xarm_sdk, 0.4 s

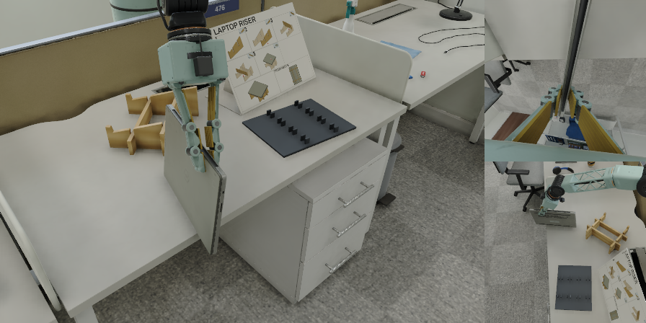R 1167 -481 203, 45 -21 -87, 20 97 -14, 18. Camera 1741 -855 718, -61 51 -61, 63 77 0
arm.set_servo_cartesian([1167.1, -481.3, 202.9, -171.0, 28.6, 173.0])
arm.set_gripper_position(87)

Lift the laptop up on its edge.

arm.set_servo_cartesian([1167.6, -481.2, 202.8, -170.8, 29.0, 173.1])
arm.set_gripper_position(142)
